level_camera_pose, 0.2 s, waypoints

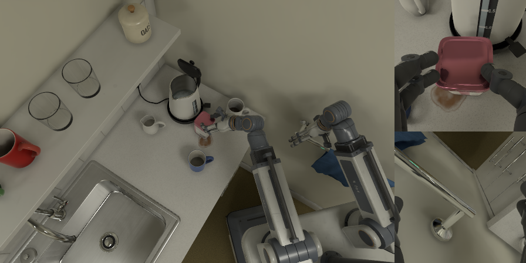R 462 1055 401, 0 100 0, -97 0 -23, 126, tips 0 -75 146, 12 74 147, -12 74 147. L 48 1085 494, -63 69 35, 58 12 80, 46, tips 0 32 145, 12 -32 146, -12 -31 147. Camera 2137, 0 93 38, 100 0 0
R616764350500600500403500477126t500500500i500500500m500500500 L512771373437569535558512580046t500500500i500500500m500500500

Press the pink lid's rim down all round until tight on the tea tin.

L512773374m500500499
